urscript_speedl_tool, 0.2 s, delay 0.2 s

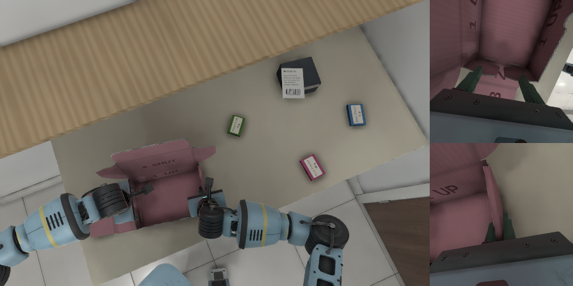R -29 1039 97, -12 86 49, 97 0 23, 9. L -253 980 49, 0 100 2, 20 2 -98, 80. Base. Camera 1069, 1 97 24, 100 -1 0

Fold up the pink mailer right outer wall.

speedl(in_tool([-0.001, 0.004, 0.000, 0.01, -0.03, 0.00]), a=5) # right
rq_move(223) # right
speedl(in_tool([0.000, 0.000, 0.000, 0.00, 0.00, 0.00]), a=5) # left
rq_move(66) # left
set_base([0.000, 0.000, 0.00])
